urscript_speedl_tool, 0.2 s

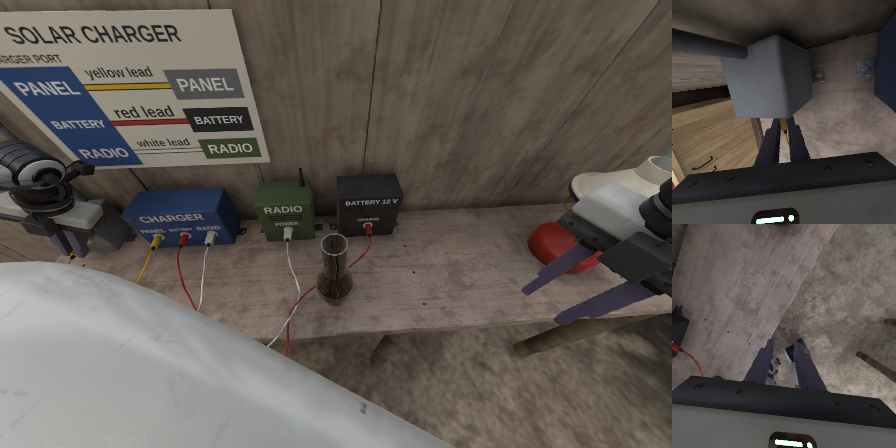R 309 318 127, 0 100 0, 46 0 -89, 37. L -609 438 294, -46 89 -3, 88 46 6, 14. Base. Camera 495, 0 76 65, 100 0 0

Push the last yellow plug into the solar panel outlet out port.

speedl(in_tool([0.000, 0.000, 0.000, 0.00, 0.00, 0.00]), a=5) # right
rq_move(181) # right
speedl(in_tool([0.039, 0.000, 0.002, 0.00, 0.00, 0.00]), a=5) # left
rq_move(255) # left
set_base([0.000, 0.000, 0.00])
